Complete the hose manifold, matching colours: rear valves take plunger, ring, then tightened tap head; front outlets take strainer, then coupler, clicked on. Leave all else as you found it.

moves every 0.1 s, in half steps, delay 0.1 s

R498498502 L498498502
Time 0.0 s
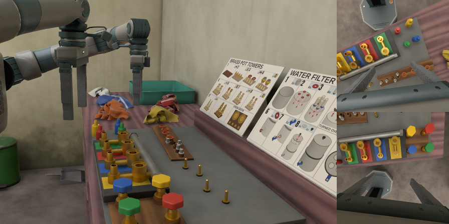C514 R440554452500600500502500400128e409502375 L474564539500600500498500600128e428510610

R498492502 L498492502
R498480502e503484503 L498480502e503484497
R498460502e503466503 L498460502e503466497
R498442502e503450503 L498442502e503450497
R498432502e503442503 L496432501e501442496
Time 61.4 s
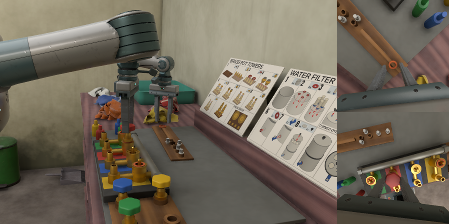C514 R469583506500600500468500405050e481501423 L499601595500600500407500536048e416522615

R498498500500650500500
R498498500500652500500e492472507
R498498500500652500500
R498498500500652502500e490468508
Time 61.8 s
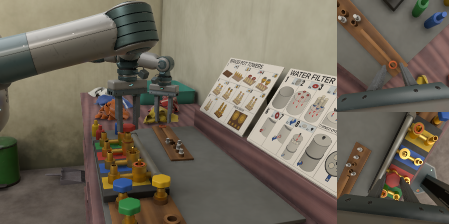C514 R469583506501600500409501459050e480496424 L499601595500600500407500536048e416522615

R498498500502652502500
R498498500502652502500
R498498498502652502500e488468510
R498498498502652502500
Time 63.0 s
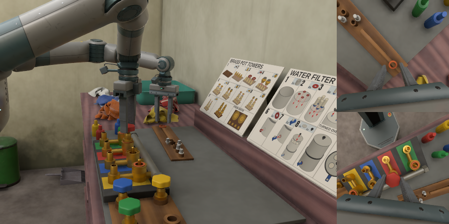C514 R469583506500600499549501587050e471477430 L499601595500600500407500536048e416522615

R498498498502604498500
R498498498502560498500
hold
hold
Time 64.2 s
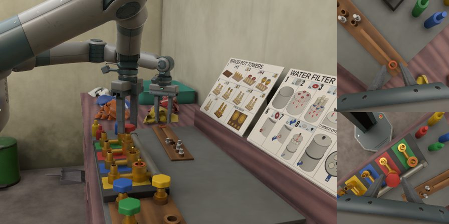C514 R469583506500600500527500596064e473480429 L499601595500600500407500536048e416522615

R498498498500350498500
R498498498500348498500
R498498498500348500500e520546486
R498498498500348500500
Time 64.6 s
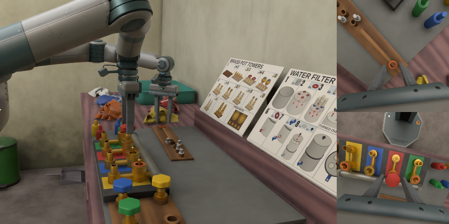C514 R469583506500600500447500585064e476487426 L499601595500600500407500536048e416522615

R498500498500348500500e514540491
R498498498500348500500
R498498500500350500500
R498498498500350500500e513540495
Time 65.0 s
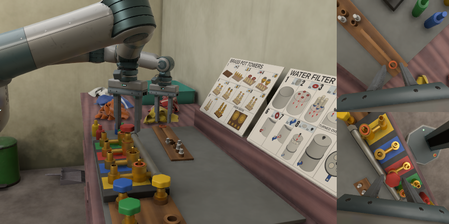C514 R469583506500600500402500518064e478492424 L498601595500600500407500536048e416522615

R498500498500348500500
R498498498500348500500e511536496
R498500498500348500500
R498498500500348500500e509530498
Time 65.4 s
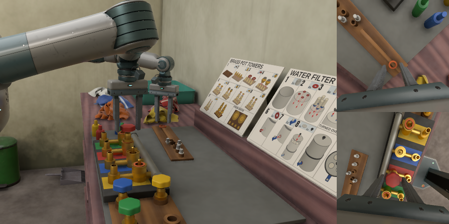C514 R469583506500600500420500439064e480498423 L499601595500600500407500536048e416522615

R498500498500348502500
R498498498500348500500
R498498498500350500500e506528499
R498498498500350500500
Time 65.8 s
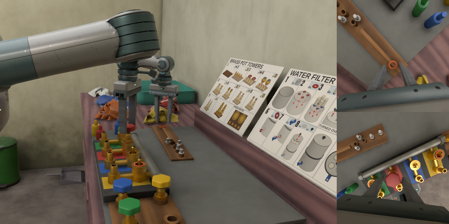C514 R469583506500600500491500400064e481502422 L499601595500600500407500536048e416522615

R498498500500348500500
R498498500500348500500e506526501
R498500498500348500500
R498498498500350500500
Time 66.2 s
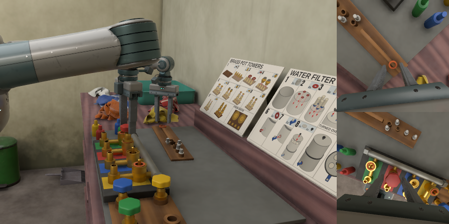C514 R469583506500600500568500427064e482506422 L499601595500600500407500536048e416522615

R498500498500358500500e504520499
R498498498500374500500
R498498498500412498500
hold
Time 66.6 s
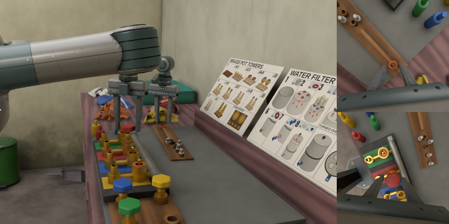C514 R469583506500600500599500488064e483509422 L499601595500600500407500536048e416522615

R498498500500480500500
hold
hold
hold
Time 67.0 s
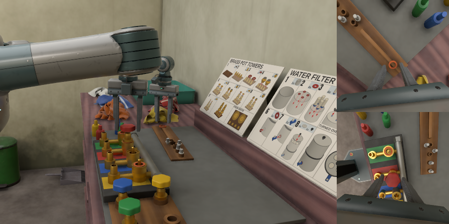C514 R469583506500600500600500497064e483509422 L499601595500600500407500536048e416522615

R498500498500500500479
hold
hold
R498498498
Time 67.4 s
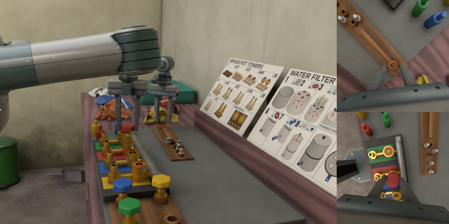C514 R469583506500600499600500497050e483509422 L498601595500600500407500536048e416522615

R498498498500504498500
R498498498500522498492 L498502498
R498500498500548498500 L498508498
R498500498500582500500 L498518498
R498500498500612500500e498486502 L498526500
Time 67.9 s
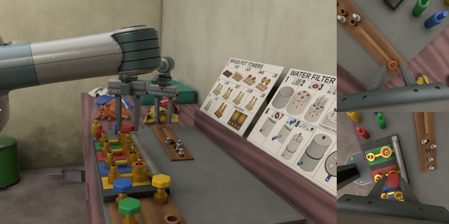C514 R469583506500600500597500476050e483509422 L499602595500600500407500536048e416523615

R498500498500632500500 L498526500
R498500498500640500500 L498520500
R497500497500644500500 L498510498
R497500497500644500500e496480501
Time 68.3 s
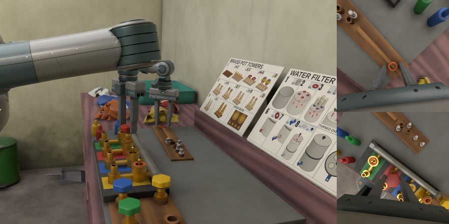C514 R469583506500600500556500417050e482506422 L499606595500600500407500536048e416525615

R497502497500644500500
R497502497500644500500
R496502499502646502500e495480503
R496502499502646502500
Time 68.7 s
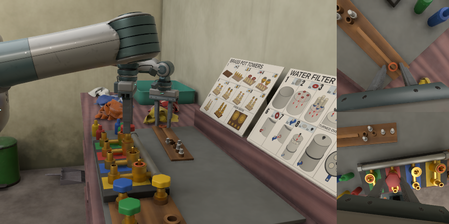C514 R469583506501600500480500402050e481502423 L499606595500600500407500536048e416525615

R496502499502646502500
R498502500500646500500
R498502498500652500500e494480509
R500502498500654500500
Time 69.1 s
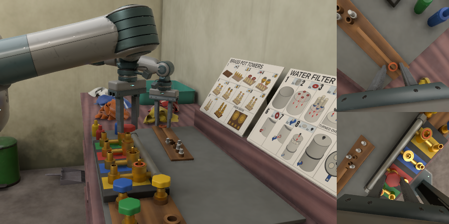C514 R468583506500600500418500442051e480498424 L498606595500600500407500536048e416525615

R498502498500656500500e492474507
R499502496500656500500
R498502498500654500500e490468510
R498502498500656500500
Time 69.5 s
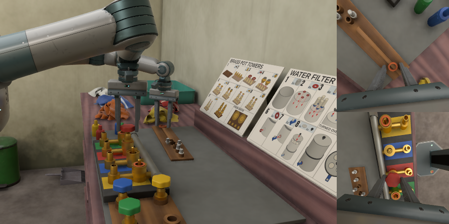C514 R469584506500600500402500518051e479494424 L499606595500600500407500536048e416525615

R498502498500656498500
R498502498500656498500
R497500497500656500500e487466513
R497500497500654500500
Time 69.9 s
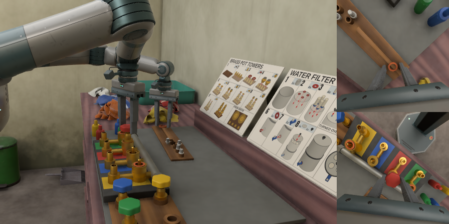C514 R469584506500600500445500583051e477488426 L499606595500600500407500536048e416525615

R498500498500654500500
R497500497500652500500e481462520
R498500498500632500500
R500500498500608500500
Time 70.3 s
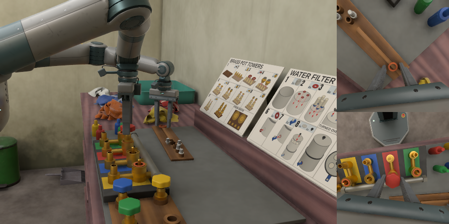C514 R468584506500600500518500598051e474482428 L498606595500600500407500536048e416525615

R500500498500572500500
R500500498500544500500
hold
hold
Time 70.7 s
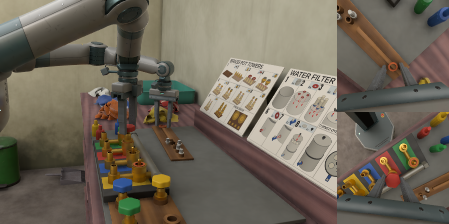C514 R469584506500600500544500590050e473480429 L499606595500600500407500536048e416525615

hold
hold
R498500498500510500514 L498498498500500500481
hold
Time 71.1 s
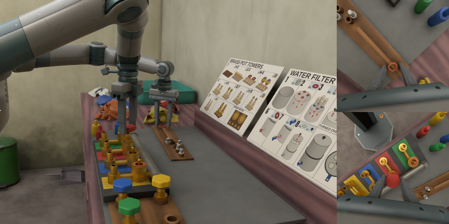C514 R469584506500600500545500589059e473480429 L499606595500600500407500536033e416525615

hold
hold
R498494500 L498496498
R498486500 L497484497
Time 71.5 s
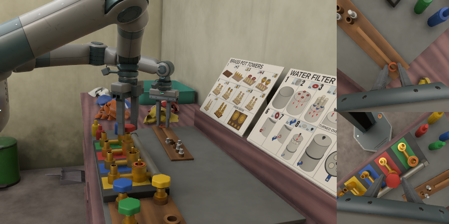C514 R469585506500600500548500588064e473480429 L499606595500600500407500536033e416525615

R498474498 L495470493e505484495
R498462498 L493454476e503472495
R500452492500498500500 L488444454500502500500
R502452474500490500500 L482438422
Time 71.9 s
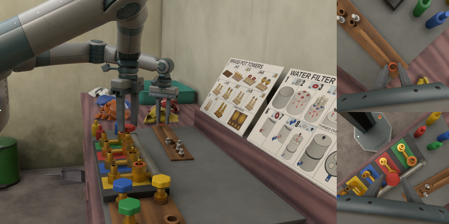C514 R469580506500600500548500588064e472477428 L498600592500600500407500536033e416521615

R503456449500478500500 L476438396
R509464414500464500500 L474438377500502500500
R513472386500452500506 L471440371e526460467
R515482366500444500500 L470440366500502502500
